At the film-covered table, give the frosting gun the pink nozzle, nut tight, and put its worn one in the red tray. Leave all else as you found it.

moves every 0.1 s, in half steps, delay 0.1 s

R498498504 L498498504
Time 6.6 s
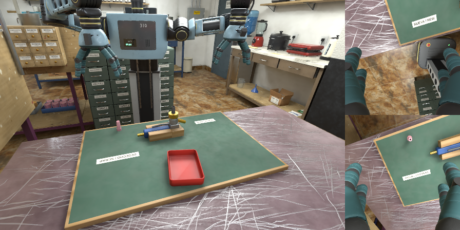C528 R439541404500600500600500502112t519434631i519566631m481566631r481434631e384496457 L563537443500600500400500498111t519566631i519434631m481434631r481566631e581503514

B503501500
B512505500
B525510500
R501504494 B536514500
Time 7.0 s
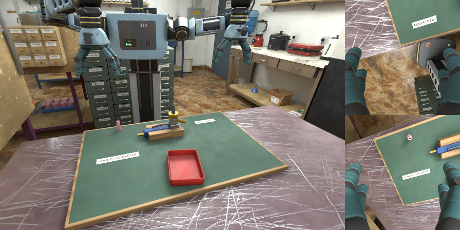C528 R440540401501600499600499502112t519434631i519566631m481566631r481434631e386496452 L564536440500600500400500498111t519566631i519434631m481434631r481566631e583503509

B545517500
B550519500
B551519500
B548518501
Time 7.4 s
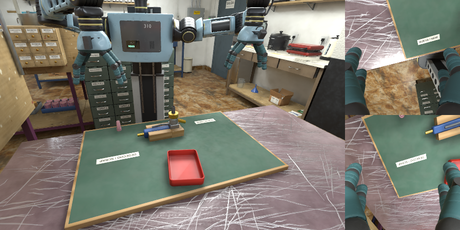C528 R449541379500600500600500502112t519434631i519566631m481566631r481434631e394496432 L573538418500600501400500498111t519566631i519434631m481434631r481566631e590503490

B543516501
B534513500
B523509500
B510504500
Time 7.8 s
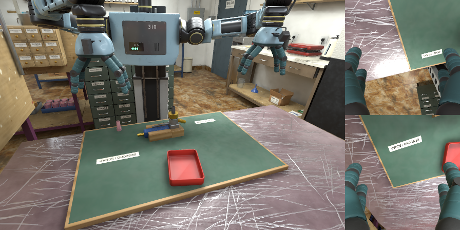C528 R455541364500600500600500502112t519434631i519566631m481566631r481434631e399496418 L579538403500600501400500498111t519566631i519434631m481434631r481566631e596504476

hold
hold
hold
L500502496
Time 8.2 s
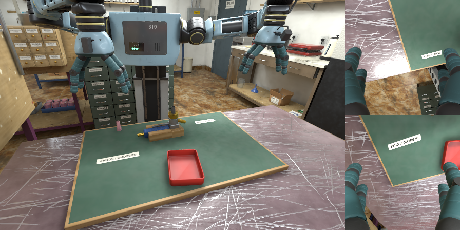C528 R454540365501600500600500502112t519434631i519566631m481566631r481434631e399496417 L578537405500600500400500498111t519566631i519434631m481434631r481566631e597503475

hold
hold
hold
hold
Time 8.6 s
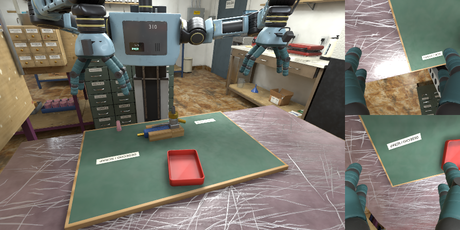C528 R455541364500600500600500502112t519434631i519566631m481566631r481434631e400496417 L579537403500600500400500498111t519566631i519434631m481434631r481566631e597503475

R508506514500496500500t500511500i500490500m500490500r500510500 L494504506500514500500t500489500i500511500m500511500r500489500
R523514524500492500500t500512500i500488500m500488500r500512500 L492514507501530498500t500488500i500512500m500512500r500488500
R544526544500486500500t500511500i500489500m500489500r500511500 L488524509499550497500t500489500i500511500m500511500r500489500
R561534560501482498500t500510499i500490499m500490499r500510499 L486530513500562496500t500489500i500511500m500511500r500489500
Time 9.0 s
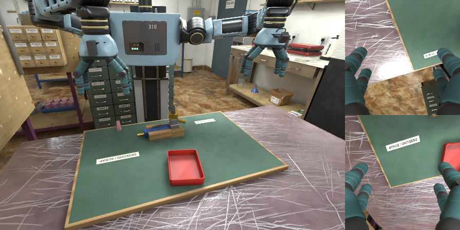C528 R458543368500600500600500506093t519446631i519555632m481555632r481445632e400497417 L578539404501600500401501513093t519554631i519445631m481445631r481555631e597504476

R573542574501478498500t500511500i500489500m500489500r500511500 L483532514500570496500t500489500i500511500m500511500r500489500
R580544582501476498500t500511500i500489500m500489500r500511500 L483534514502572496500t500489500i500511500m500511500r500489500
R584546584499476497500t500505500i500496500m500496500r500504500 L483534514502572496500t500489500i500511500m500511500r500489500
R584548584499474497500t500504500i500496500m500496500r500504500 L485534515502572496500t500489500i500511500m500511500r500489500
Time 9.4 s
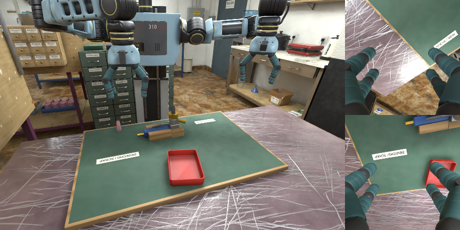C528 R472550381500600500598500520071t519458631i519544631m481544631r481456631e404499416 L575546406503600500415503553068t519541631i519457631m481457631r481543631e597507477

R585548583502474496500i500496500m500496500r500504500 L482534515502572496500t500489500i500511500m500511500r500489500
R585548583502474496500t500512499i500482499m500482499r500518499 L482534515504572497500t500495500i500511500m500511500r500489500
R585548583502476496500t500501500i500497500m500497500r500503500 L483534514504572497500t500495500i500505500m500505500r500495500
R582548583499476497500 L483534514505572496500i500505500m500505500r500495500
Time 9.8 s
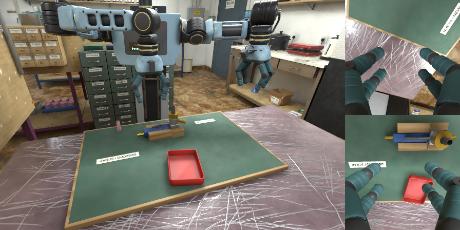C528 R487559395502600501594498535054t519465631i519534631m481534631r481466631e413503415 L573552408505600500446503584047t519532632i519468632m481468632r481532632e597510478

R578548579499476497500 L483534514505570496500t500489498i500514497m500514497r500486497
R572550573499476497500 L482532515505570496500t500498499i500502499m500502499r500498499
R553546554501484498500 L486528513504562497500t500501500i500499500m500499500r500501500
R534540534 L487522511503550499500
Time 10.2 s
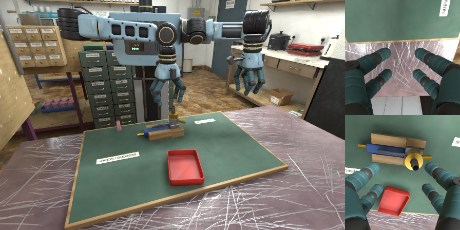C528 R500568408502600501588498547063t519460631i519540631m481540631r481460631e423507416 L571558410508600500485501599037t519527631i519474631m481474631r481526631e598511480

R514524517501498498500 L492514507503530499500
R504512509 Lt500501500
R498502504
hold
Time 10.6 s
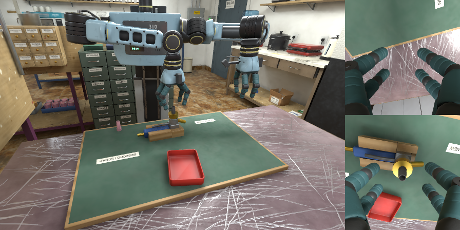C528 R502571410503600501588497548063t519460631i519540631m481540631r481460631e425508416 L570560411508600500498500600041t519529631i519471631m481471631r481529631e598512480

hold
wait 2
R496498503 L495496504
hold
hold
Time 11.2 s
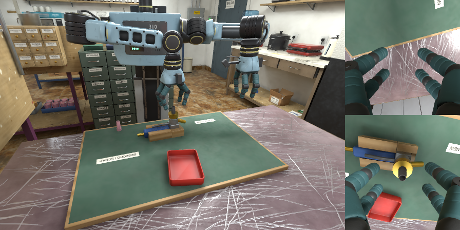C528 R502571410503600501588497548063t519460631i519540631m481540631r481460631e425508416 L570560411508600500498500600041t519529631i519471631m481471631r481529631e598512480

R496498503
hold
hold
R501518498t500506500i500495500m500495500r500505500
R505538496t500512500i500489500m500489500r500511500
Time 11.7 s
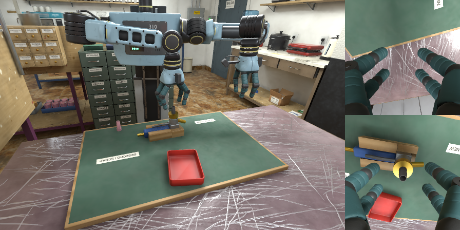C528 R502572410503600501588497548062t519461631i519539631m481539631r481461631e425508416 L569560411508600500498500600041t519529631i519471631m481471631r481529631e598512480

R506554497t500512500i500488500m500488500r500512500
R504554500t500512500i500488500m500488500r500512500
R500544500t500512500i500487500m500487500r500513500
R497528501t500508500
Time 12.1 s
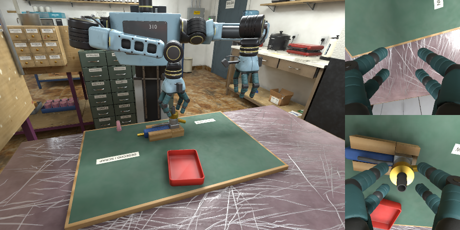C528 R503581409503600501588497548032t519477631i519525632m481525632r481475632e427513416 L570560411508600500498500600041t519529631i519471631m481471631r481529631e598512480

Rt500512496i500481494m500481494r500519494
R499504502t500525487i500463479m500463479r500537479
R499500502t500529484i500459472m500459472r500541472
Rt500521490i500468482m500468482r500531482
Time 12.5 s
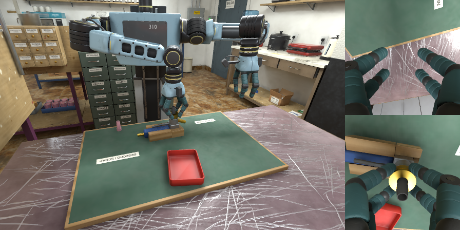C528 R503583409503600501588497548015t520485629i519516629m481515629r481484629e427514416 L569560411508600500498500600041t519529631i519471631m481471631r481529631e598512480

Rt499522489i500465478m500466478r500535478
Rt498524487i500462475m500463475r500538475
Rt498528484i500458469m500459469r500542469
Rt498523488i500464476m500464477r500536476
Ri500465477m500465477r500535477
Rt498522489m500466478r500535478
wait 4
R498496504
hold
hold
R498496504500478500500
R499496502498450499500
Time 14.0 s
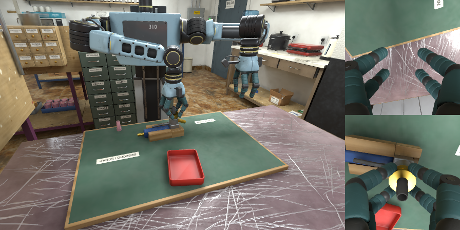C528 R503583409503600501588497548014t520485629i519516629m481515629r481485629e427514416 L569560411508600500498500600041t519529631i519471631m481471631r481529631e598512480

R499496502498412499500
R499496502496382498500
R499496502496362498500t498524488i501463475m501463476r501537475
R499496502496354498500t498527485i501459470m501460470r501541470
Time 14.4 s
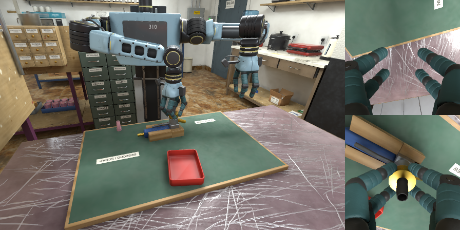C528 R503583409503600501551497586014t520485629i519516629m481515629r481485629e427514416 L569560411508600500498500600041t519529631i519471631m481471631r481529631e598512480

R499496502496352498500t498530482i501456464m501457465r501544464
R498496504496352498500t498531480i501455461m501455462r501545461
R498496504496354498500i501455462r501545462
R498496504496354498500t498530481i501455462m501456463r501544462
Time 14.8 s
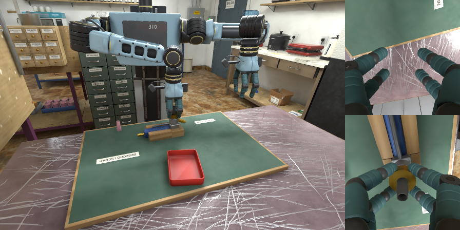C528 R503583409503600502465499594014t520486629i519515629m481515629r481485629e427514416 L569560411508600500498500600041t519529631i519471631m481471631r481529631e598512480

R499496502496352498500
R499494502496352498500
R499494502496352498500i501455463m501456463r501544463
R499496502496354498500
